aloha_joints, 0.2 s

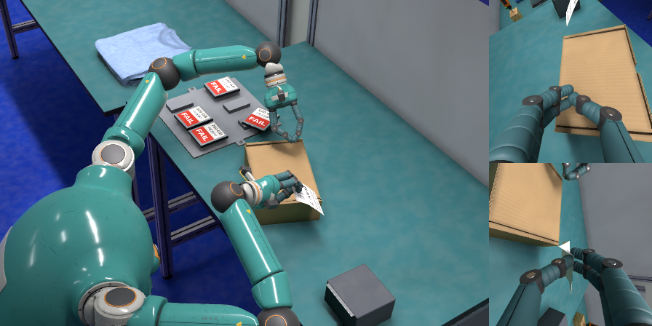R joints 113 47 -46 126 49 -88 78, 517 49 168, 76 47 -46, 49 6 87, 0, tips 0 -3 144, 12 7 146, -12 7 146. L joints 113 91 -67 81 -46 79 -167, 573 288 123, 19 -64 -75, -96 4 -27, 0, tips 0 4 144, 12 -4 146, -12 -5 146. Torso joints 368. Base. Camera 180 -1086 1327, 14 72 -67, 98 -17 2
[1.976, 1.583, -1.163, 1.422, -0.797, 1.383, -2.915, 0.00, 0.000, 0.004, 0.144, 0.012, -0.004, 0.146, -0.012, -0.005, 0.146, 1.964, 0.818, -0.806, 2.204, 0.855, -1.538, 1.356, 0.00, 0.000, -0.003, 0.144, 0.012, 0.007, 0.146, -0.012, 0.007, 0.146, 0.368, 0.000, 0.000, 0.000]

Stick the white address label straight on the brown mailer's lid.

[1.974, 1.584, -1.163, 1.422, -0.795, 1.382, -2.916, 0.00, 0.000, 0.003, 0.144, 0.012, -0.002, 0.145, -0.012, -0.004, 0.146, 2.057, 0.639, -0.899, 2.097, 0.766, -1.621, 1.447, 0.00, 0.000, 0.011, 0.136, 0.012, -0.007, 0.139, -0.012, -0.003, 0.141, 0.368, 0.000, 0.000, 0.000]
